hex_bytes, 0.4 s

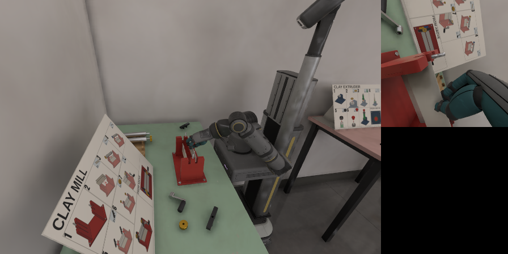R 29 428 607, -33 85 41, -93 -22 -30, 0, tips 12 35 103, 17 43 105, 4 44 105. Base. Camera 536, 2 48 88, 100 -5 0

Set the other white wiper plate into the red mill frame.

85D7DD89A800800800FF98008008007EF808814800800800800800800
